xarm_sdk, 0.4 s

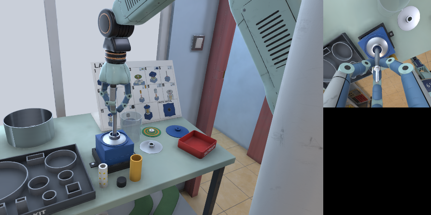R 500 173 203, 0 0 -100, -83 -56 0, 12, tips 0 -14 147, 12 7 147, -12 7 147. Camera -107 358 503, 79 -46 -41, -46 -88 10
arm.set_servo_cartesian([500.4, 173.2, 203.0, -180.0, 0.3, -55.9])
arm.set_gripper_position(69)
arm.move_thumb(0.0, -13.7, 147.0)
arm.move_index(12.1, 6.6, 147.3)
arm.move_middle(-12.0, 7.1, 146.5)

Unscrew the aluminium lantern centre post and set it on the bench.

arm.set_servo_cartesian([500.4, 173.3, 202.9, -180.5, 0.1, -55.1])
arm.set_gripper_position(0)
arm.move_thumb(0.0, 1.9, 137.9)
arm.move_index(-9.0, -4.5, 134.0)
arm.move_middle(6.8, -4.2, 133.9)
